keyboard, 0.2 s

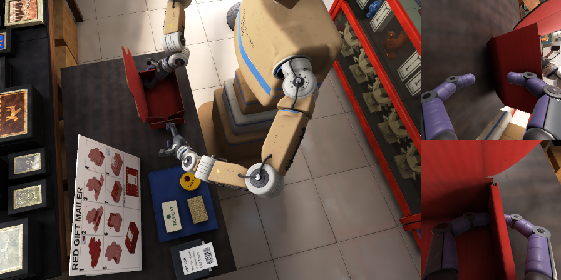R -248 1178 790, -73 69 -4, -7 -1 100, 5, tips 0 -9 129, 0 13 130. L -125 1125 504, -48 52 70, 1 -80 60, 46, tips 0 31 130, 0 -31 131. Base. Camera 1191, 4 92 39, 100 -4 0

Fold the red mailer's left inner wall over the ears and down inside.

R> x5 L> a8 r6 w26 i3 j2 x1
